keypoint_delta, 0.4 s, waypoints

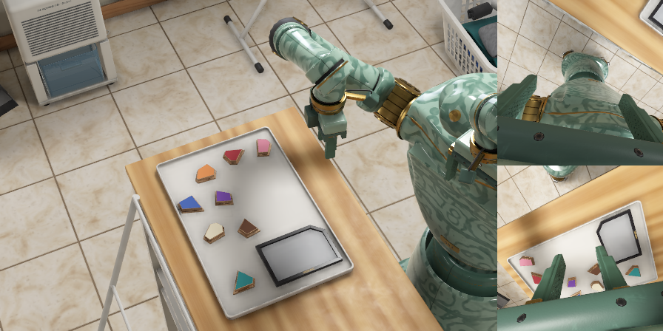R 112 1292 1115, 1 100 1, 21 0 -98, 42. L 378 1230 932, 0 100 0, -65 0 76, 110. Camera 1530, -3 77 63, 100 4 0

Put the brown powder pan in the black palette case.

R413574479527501497473500498 L500500500500500499501500501
